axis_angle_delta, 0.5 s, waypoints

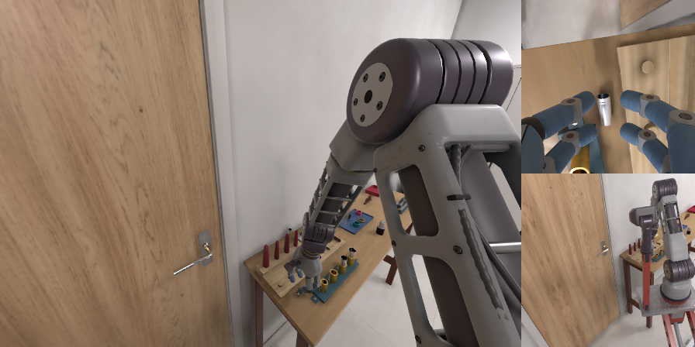R 719 58 57, 11 9 -99, 85 52 14, 23, tips 18 -20 147, 18 20 147, -18 20 146, -18 -19 146. Base. Camera 279 191 617, 94 1 -34, 1 -100 0

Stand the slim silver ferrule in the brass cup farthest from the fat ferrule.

position: -0.5 0.8 -2.7; rotation: -0.28 -0.01 0.96 5.0; gripper: 2.4; index: 0.0 0.0 0.0; middle: 0.0 0.0 0.0; ring: 0.0 0.0 0.0
base: 0.0 0.0 0.0
